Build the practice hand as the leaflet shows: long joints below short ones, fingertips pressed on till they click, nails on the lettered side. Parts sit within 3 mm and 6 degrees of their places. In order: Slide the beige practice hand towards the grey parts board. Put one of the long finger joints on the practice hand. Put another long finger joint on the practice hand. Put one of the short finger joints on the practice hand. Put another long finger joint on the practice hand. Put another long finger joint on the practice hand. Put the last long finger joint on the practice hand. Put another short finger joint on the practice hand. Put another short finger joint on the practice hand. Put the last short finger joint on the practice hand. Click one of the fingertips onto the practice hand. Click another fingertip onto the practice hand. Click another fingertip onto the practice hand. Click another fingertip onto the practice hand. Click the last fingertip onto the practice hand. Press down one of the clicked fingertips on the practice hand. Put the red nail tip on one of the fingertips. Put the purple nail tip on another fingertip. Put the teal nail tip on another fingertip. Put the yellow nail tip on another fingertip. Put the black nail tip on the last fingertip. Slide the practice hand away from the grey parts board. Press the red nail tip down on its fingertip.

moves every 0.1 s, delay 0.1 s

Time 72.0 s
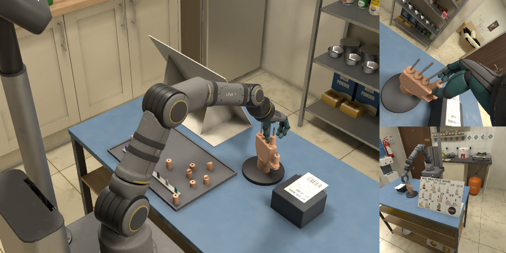C537 R562735553500600503592499539028t513519605i520559605m506560606e484663489

R499459499
R496451498500499500500
R490453494500497501500
R480462490500496501500
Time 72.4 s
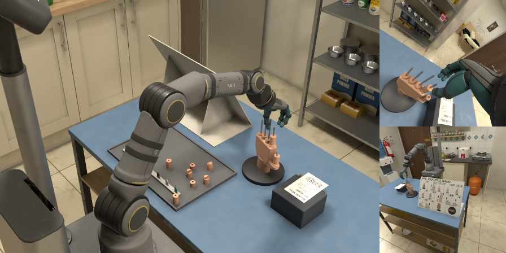C537 R561723553500600503592498540028t513519605i520560605m506560606e483661486

R467477487499495500500
R454494486499495500500
R444510487499494500500
R439524490499493500500
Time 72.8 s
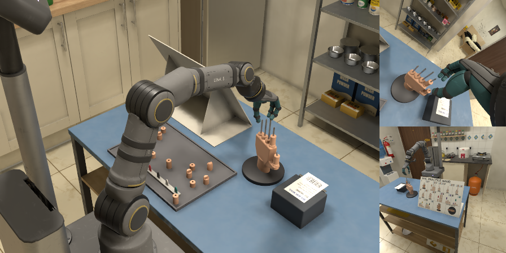C537 R551716549500600503590498544028t513519605i520560605m506560606e476656479

R438535494499493501500
R439542499499493501500
R441547504499493501500
R443549508499492501500
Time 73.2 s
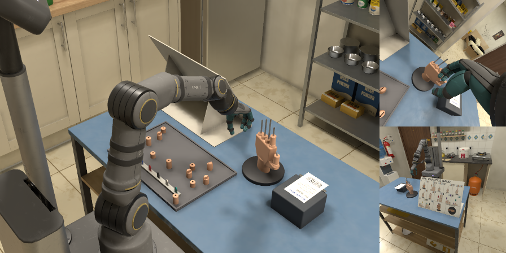C537 R531727548500600502586499551028t513519605i520560605m506560606e468652472

R445552512499492500500
R447553516499492500500
R450553519499493500500
R455551520499493501500
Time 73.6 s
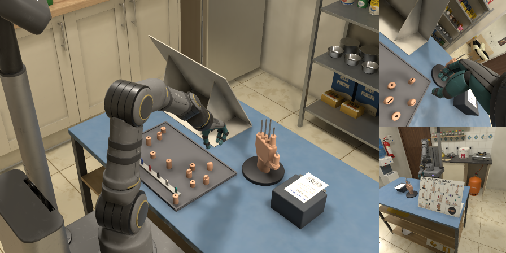C537 R514743552501600501582499558028t513519605i520560605m506560606e466652475

R461546520500494501500
R469539518500495501500
R477530515500496501500
R484521512
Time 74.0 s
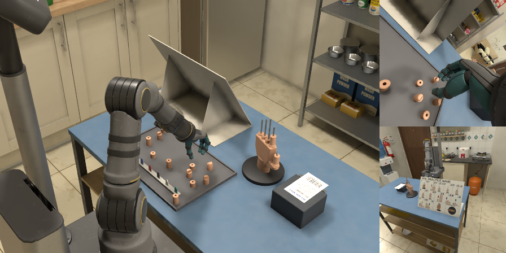C537 R502757558500600500578500563028t513519605i520560605m506560606e464656485

R491513508500498500500
hold
hold
R500500500
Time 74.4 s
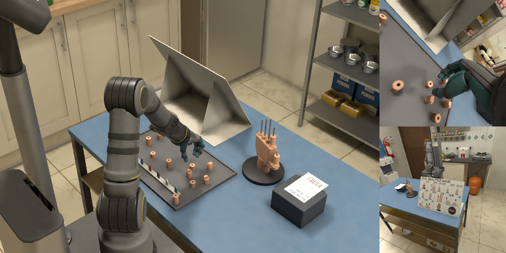C537 R499761561500600500576500565028t513519605i520560605m506560606e462658490

hold
hold
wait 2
R502504502
R503510504
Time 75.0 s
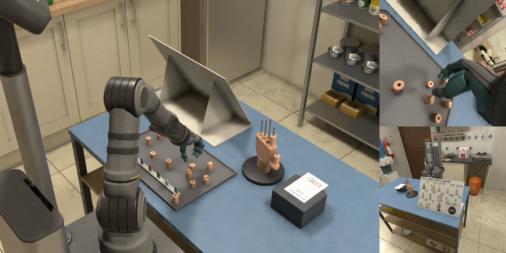C537 R499762561500600500576500565028t513519605i520560605m506560606e462658490

R504518505
R504523505e498513520
R503524504e497514519
R502521502e495513517
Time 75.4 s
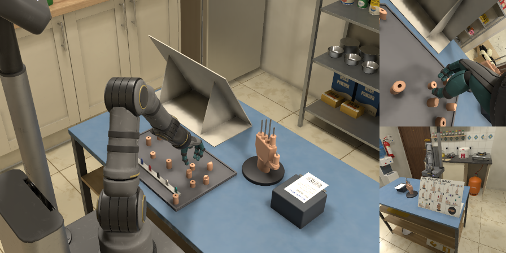C537 R500767562500600500576500565028t513519605i520560605m506560606e461661494

R501516500
R501511500
hold
R501503500
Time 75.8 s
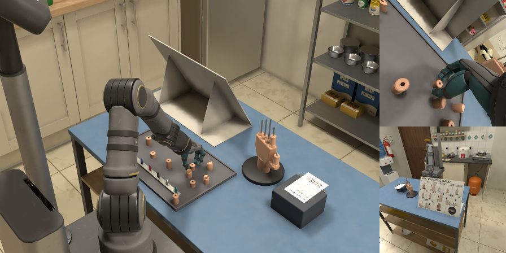C537 R500772563500600500576500565028t513519605i520560605m506560606e460664499

hold
hold
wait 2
Rt500507500i500495500m499493500
hold
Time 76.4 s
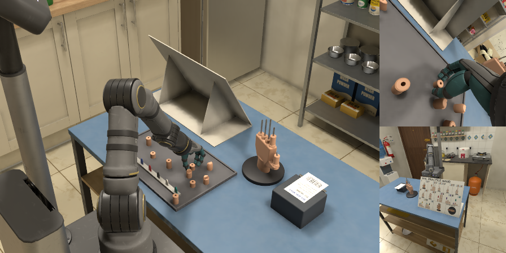C537 R500773563500600500576500565028t513519605i520560605m506560606e460665500

Ri500494500m500493500
Rt500506499i500494500m500493499
Rt500506500i500494500m500493500
Rt500504500i500494500m500496500
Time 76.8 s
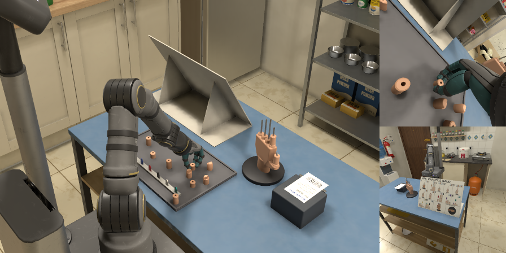C537 R500773563500600500576500565014t513526605i520553606m505552606e460665500

Rt500503499i500498499m500498499
Rt501508497i499497498m500497497
Rt501509496m500496497
Rt501510497i499496499m500495498
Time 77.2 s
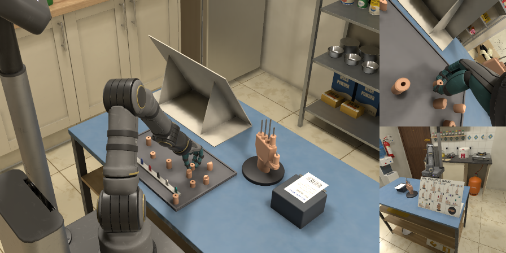C537 R500773563500600500576500565012t513526605i520551605m505550606e460665500

R501497499
R501493499i499495499
R501485499
R501475499
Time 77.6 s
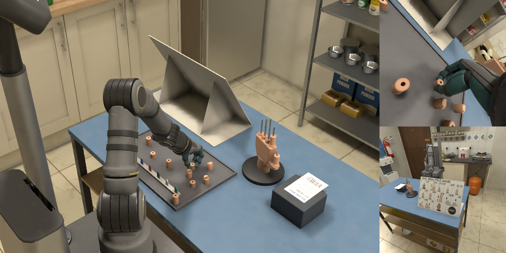C537 R500772563500600500576500565011t513528604i520551606m506550606e460664499

R502467499t500506499i500496499m500496499
R505463499500501500500
R511460498500503500500t500507498
R520456497500504500500i499497499
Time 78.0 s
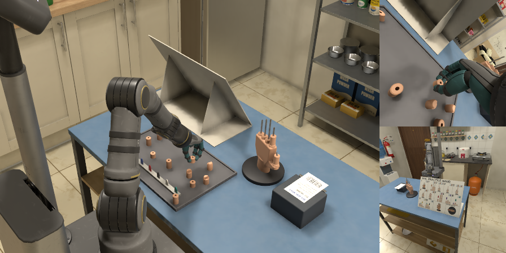C537 R500763563500600500576500564011t513527605i520550606m506550606e463660493

R530452495500506501500
R538449494500506501500
R544448493500507500500
R548449492500507500500
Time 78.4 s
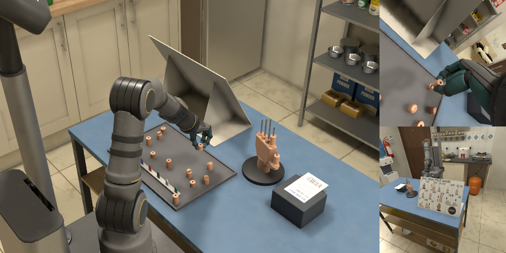C537 R508749562500600500580500560011t513527605i520551606m506550606e467656484

R551451491499507500500
R554452491500507500500
R556455491500507500500
R558458491500507500500
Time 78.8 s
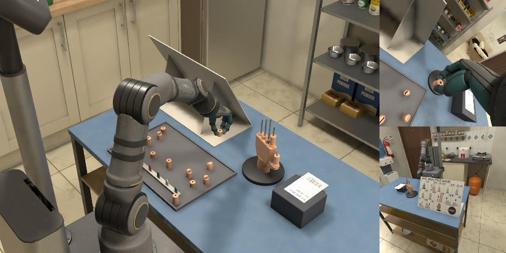C537 R523733559500600500584500554011t513527605i520551606m506550606e470654479

R560462490500507500500
R562466490500507500500
R561472490500507500500
R557479491500507500500
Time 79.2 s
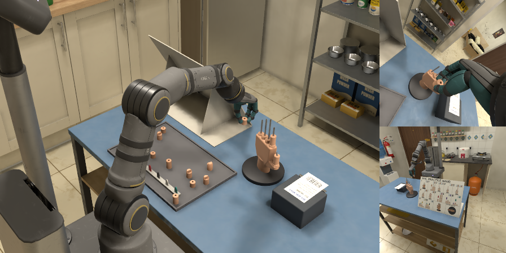C537 R542721557499600500588500547011t513527605i520551606m506550606e475656480

R549488492500506499500
R540498493500505499500
R529505495
R517509497
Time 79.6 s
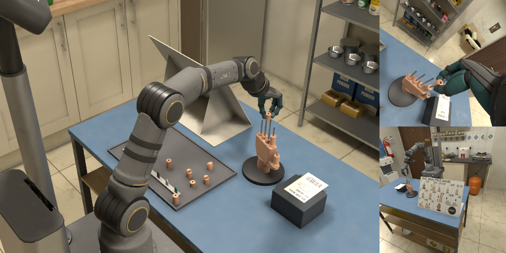C537 R558716554500600500591501541011t513527605i520551606m506550606e483660483

R509509498
hold
hold
hold
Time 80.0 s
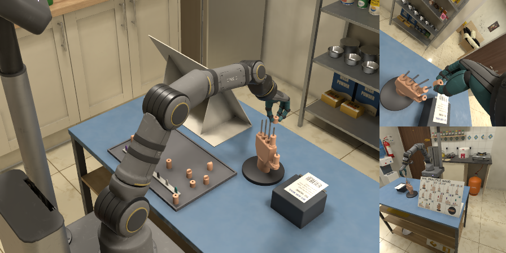C537 R562719553500600500592500540011t513527605i520551606m506550606e485662485

hold
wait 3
R499503499500501499500
R498506498500500497500m499495498
R498508499
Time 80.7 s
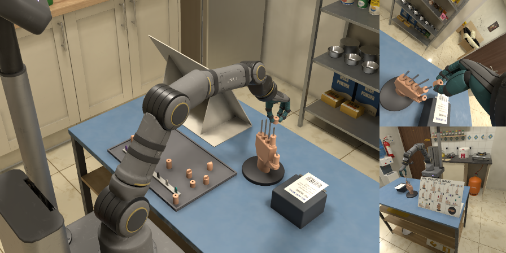C537 R562719553500600500592500539011t513527605i520551606m506550606e485662485

R499508499500500498500
R499508500
R500507500
R500508499
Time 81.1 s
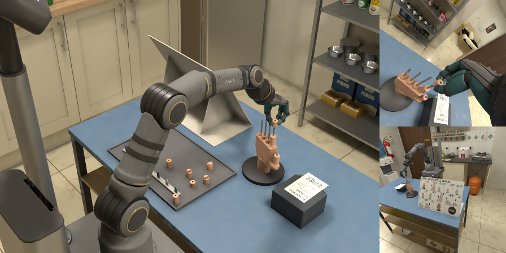C537 R562722553503600500592498539011t513527605i520551606m505550606e484661485

R501511499
R501517499
R501521500
R500519500
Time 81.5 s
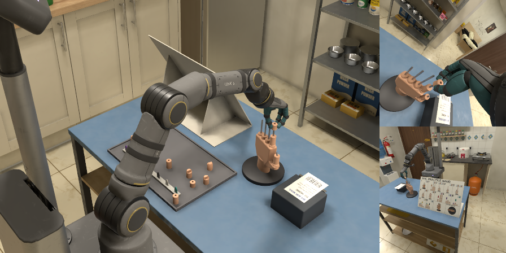C537 R562725553503600500592498539010t513527605i520551606m505550606e484662485

R500514500
hold
hold
hold
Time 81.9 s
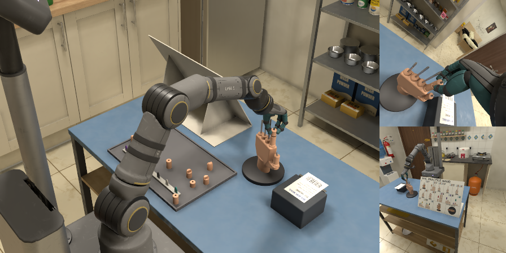C537 R562730553503600500592498539010t513527605i520551606m505550606e485662487

hold
hold
Rt500504499i500498500m500498499
Rt501500500i500499500m500499500
Rt500499500i500501500m500501500
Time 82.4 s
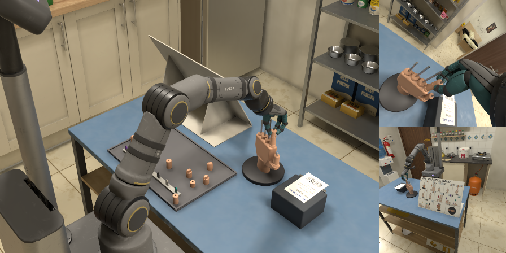C537 R562731553503600500592498539011t513527605i520551606m505550606e485662487

Rt500498500i500502500m500502500
Rt500498500i500503500m500503500
Rt500497500i500503500m500503500
Rt500493500i500507500m500509500
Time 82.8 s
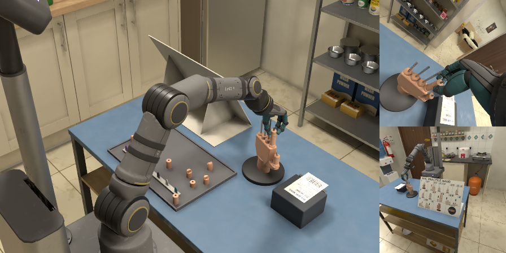C537 R562731553503600500592498539015t513525605i520553606m505552606e485662487

Rt499495499m500507499
hold
Rt500499500
hold
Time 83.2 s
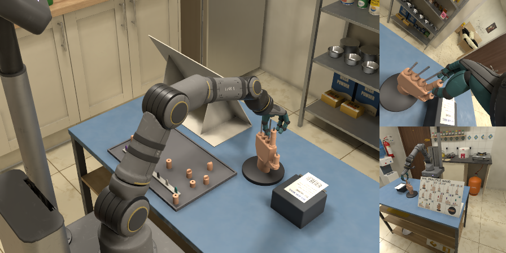C537 R562731553503600500592498539028t513519604i521559606m505560605e485662487

hold
R500497499
R500493499
R500484499
R501473500
R498465500500499500500
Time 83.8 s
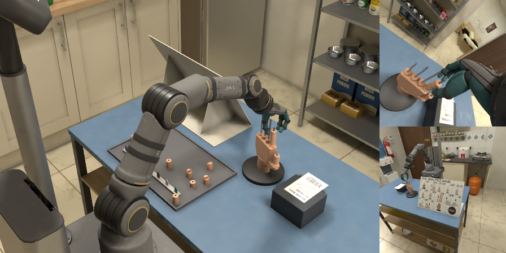C537 R561729553503600500592498539028t513519605i521560606m505560605e484662486

R493461501500498500500
R484467501500497501500
R473478502500496501500
R461493504500496501500
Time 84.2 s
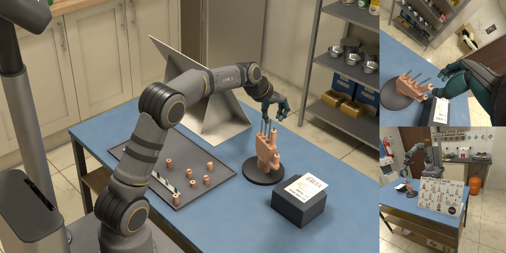C537 R560718553503600500591497541028t513519605i521560606m505560605e482660484

R450508506500495500500
R442520507500495501500
R438530507500494501500
R438535507500494501500
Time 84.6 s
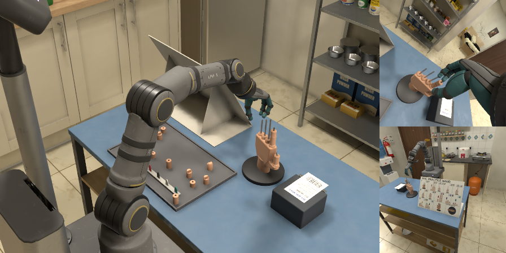C537 R546718555503600500589498545028t513519605i521560606m505560605e475656480

R438539507500494501500
R439540507500494501500
R439541506500493501500
R440542506500493501500
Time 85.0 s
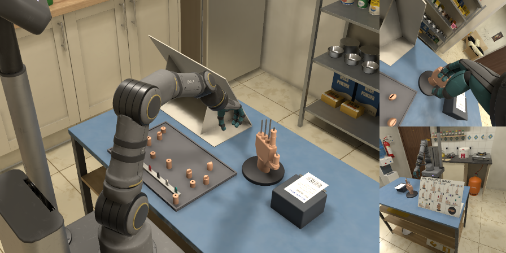C537 R526730558502600500586498551028t513519605i521560606m505560605e469654478

R440542506500493501500
R440542507500494502500
R440542507500494502500
R442540506500494501500
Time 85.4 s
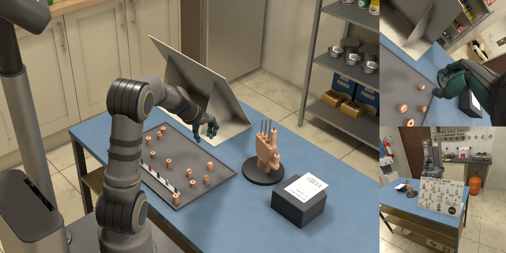C537 R507743560501600500582499557028t513519605i521560606m505560605e465654480

R445538506500494501500
R451533505500495501500
R459528504500495501500
R468520503
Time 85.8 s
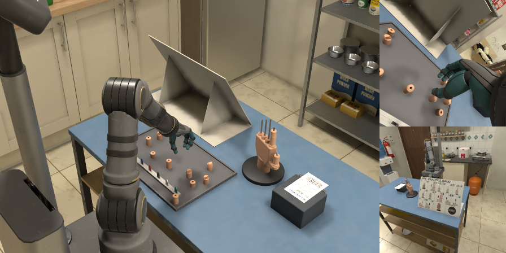C537 R489755562500600500579500562028t513519605i521560606m505560605e461656486

R477514502
R486509501
R493504500500499500500
hold
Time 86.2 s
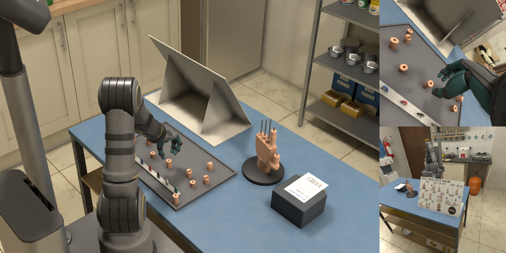C537 R480761563500600500577500564028t513519605i521560606m505560605e458658489

R500500500
hold
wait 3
R502503501
R503506503
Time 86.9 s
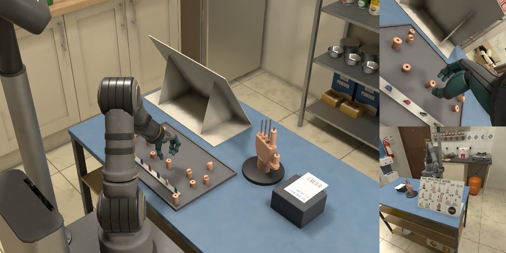C537 R479761563500600500576500565028t513519605i521560606m505560605e458658490

R504510505
R505513506
R504517504
R503519502
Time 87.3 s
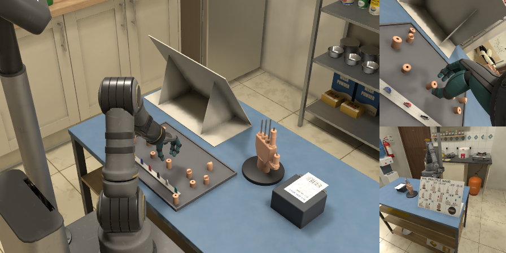C537 R480764565500600500576500565028t513519605i521560606m505560605e458659492

R501516501
R501511500
hold
hold
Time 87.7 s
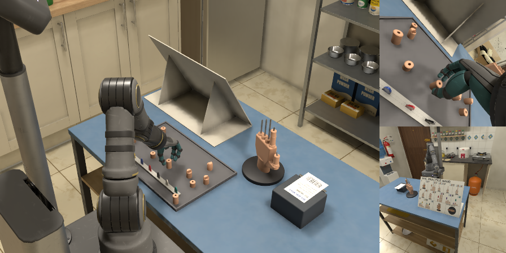C537 R481769565500600500576500565028t513519605i521560606m505560605e457662496

hold
hold
Rt500504500i499495500m500497500
Rt500506500i499493500m500495500
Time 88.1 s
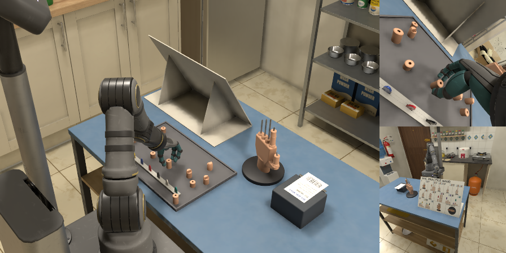C537 R481770565500600500576500565028t513519605i520560606m505560605e457662496

Ri500493499m500495500
Rt500505500i500492499m500495500
Rt500505500i500493500m500495500
Rt500505500i500495500m500495500
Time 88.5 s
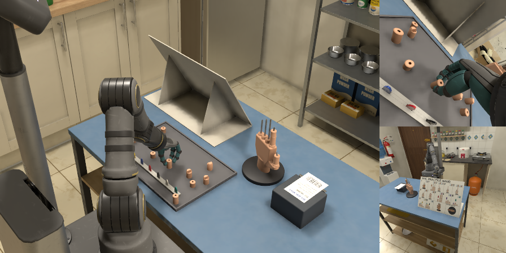C537 R481770565500600500576500565014t513525605i520551605m505554605e457662497

Rt499500500i500500499m500495500
Rt500503499i500497499m500499499
Rt500508498i499495499m500498499
Ri499496500
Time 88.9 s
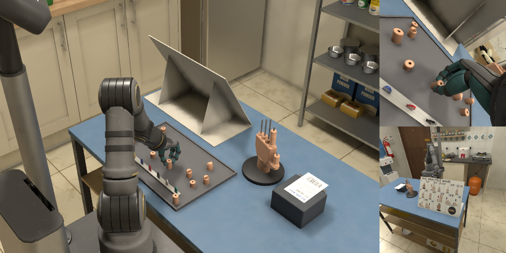C537 R481770565500600500576500565012t513526605i520549605m505551606e457662496

hold
R501496500t501507498m500497499
R501490500i499496498
R501479500
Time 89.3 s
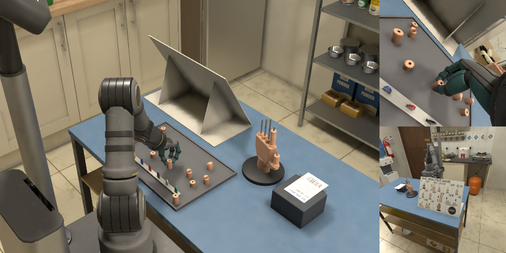C537 R481770565500600500576500565010t512527605i520548606m505552606e457662496

R501470499m500496498
R504466499
R509464498500501501500
R520463498500503500500t501508498
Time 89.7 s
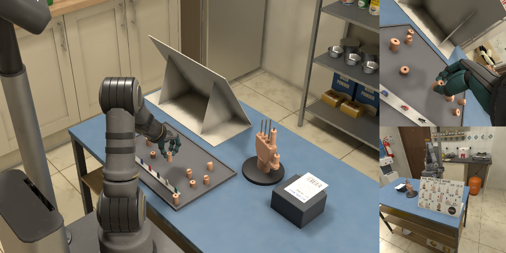C537 R481761565500600500576500565010t513527605i520548605m505551605e459659491

R532461497500505500500
R544459496500506500500
R553458495500506500500
R558458495500506500500t502508498
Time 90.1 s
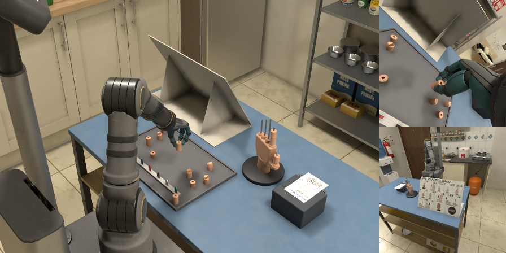C537 R491749564500600501580500561010t513527605i520548605m505551605e462655485

R561459494500506500500
R562460494499507500500t501509498
R563460494500507500500
R563460494500507500500
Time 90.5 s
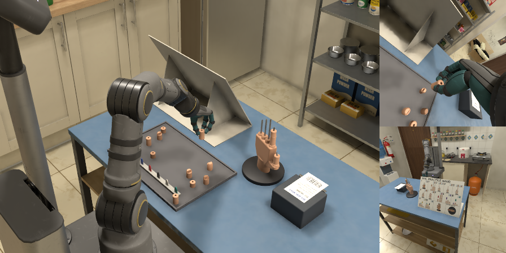C537 R509736563500600500584500555010t513527605i520548605m505551605e466654480

R564461494500506500500i499495499
R564462494500506500500
R564463494500506500500
R564464494500507500500
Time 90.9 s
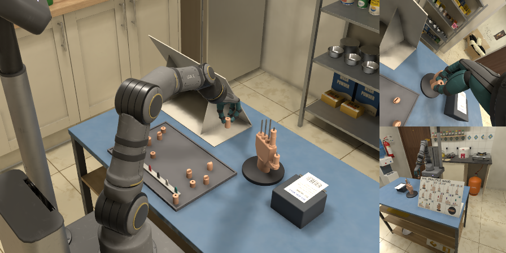C537 R529724561499600500587501549010t513527605i520548606m505551605e470654480

R563466494500507499500
R559470494500506499500
R553476494500505499500
R544484495501504500500
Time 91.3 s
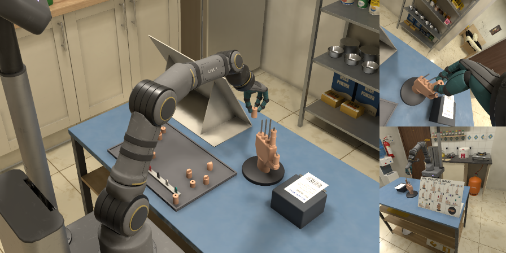C537 R548713560500600500591500543010t513527605i520548606m505551605e478658484

R535493496501503500500
R523501498
R513506499
R506505499500501499500
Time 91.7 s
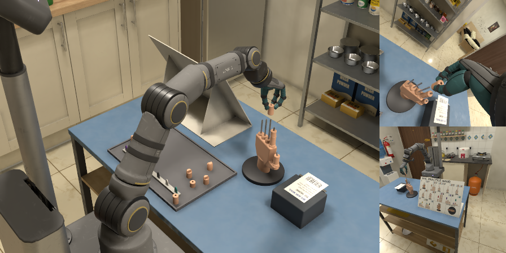C537 R559711559499600500592500540010t513527605i520548606m505551605e484662487

hold
hold
hold
R500500500
hold
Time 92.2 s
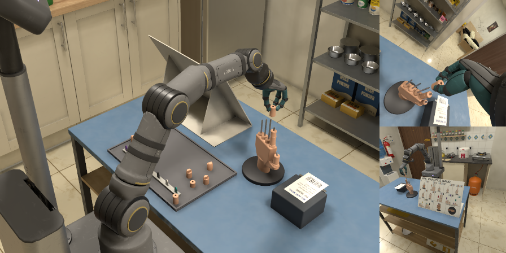C537 R560712559500600500592500539010t513527605i520548606m505551605e484663487

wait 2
R500503500504500502500
R499507500507500503500
R499509499507500503500
R499508499505500502500
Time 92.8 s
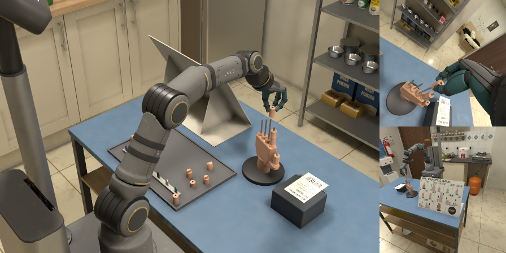C537 R559714559499600504592500539010t513527605i520548606m505551605e484662486

R500507499
R500507500
R501508500
R501511500
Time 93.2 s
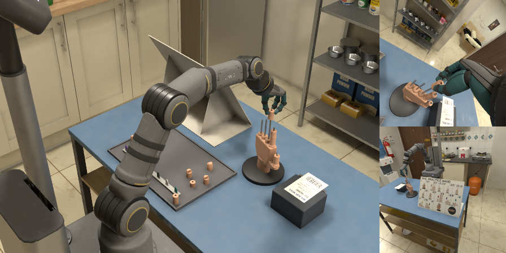C537 R559716559497600507592500539010t513527605i520548606m505551605e484662485

R501518499
R500524499
R500529499
R500532500
